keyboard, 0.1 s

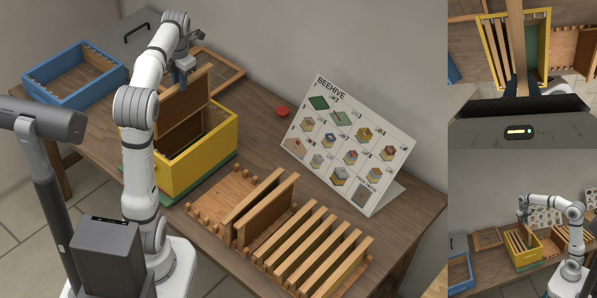R -134 1189 1377, 0 100 0, 72 0 -69, 21. Base. Camera 1552, 0 73 68, 100 0 0

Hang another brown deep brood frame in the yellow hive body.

> f12 x21
